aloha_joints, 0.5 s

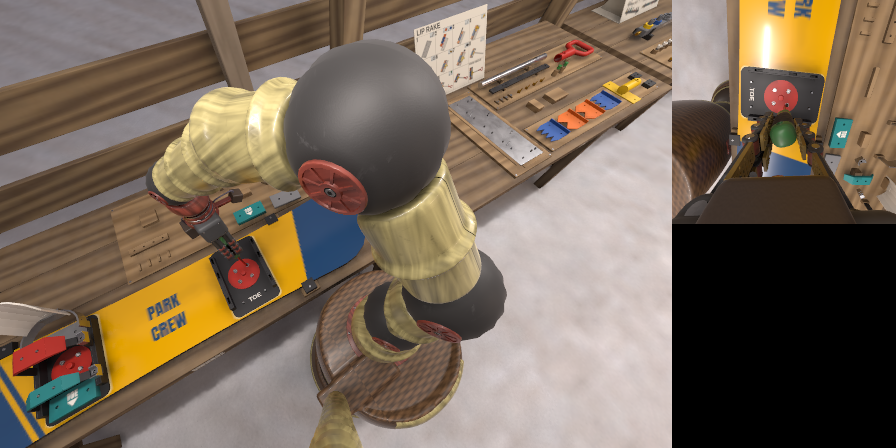R joints -28 -6 30 107 0 48 -66, 429 212 209, 0 0 -100, 100 7 0, 32. Torso joints 220. Base. Camera 28 155 865, 38 -28 -88, -59 -81 0
[-0.488, -0.096, 0.523, 1.869, -0.001, 0.839, -1.149, 0.24, 0.220, 0.000, 0.000, 0.000]

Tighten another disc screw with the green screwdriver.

[-0.475, -0.080, 0.521, 1.852, 0.001, 0.845, -2.229, 0.17, 0.220, 0.000, 0.000, 0.000]
